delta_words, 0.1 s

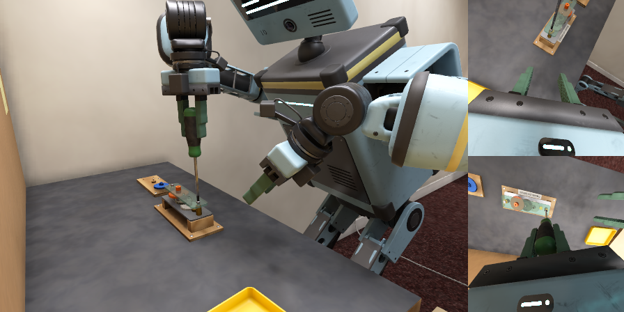R -85 98 586, 1 100 0, 87 -1 -50, 29. L 42 197 497, -54 75 39, 58 -1 81, 50. Base. Camera 322, -1 25 97, 100 2 0

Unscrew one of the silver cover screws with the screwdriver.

R down 3 near 1 tipaway 1 close 28 L right 0 B500500500
